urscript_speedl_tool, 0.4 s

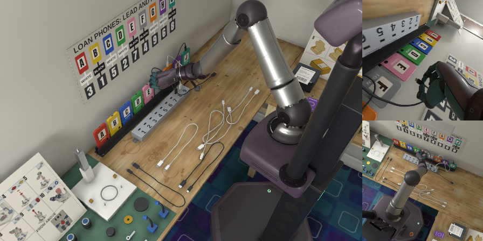R -126 977 1085, -70 26 67, -64 19 -74, 1, tips 18 35 106, 18 57 108, 6 45 62, -10 43 56, -22 42 51. Base. Camera 1168, 0 76 65, 100 0 0

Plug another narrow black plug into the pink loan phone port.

speedl(in_tool([0.007, 0.045, 0.061, -0.11, -0.10, -0.12]), a=5)
rq_move(254)
set_thumb([0.000, 0.000, 0.000])
set_index([0.000, 0.000, 0.000])
set_middle([0.000, 0.000, 0.000])
set_ring([0.000, 0.000, 0.000])
set_little([0.000, 0.000, 0.000])
set_base([0.000, 0.000, 0.000])
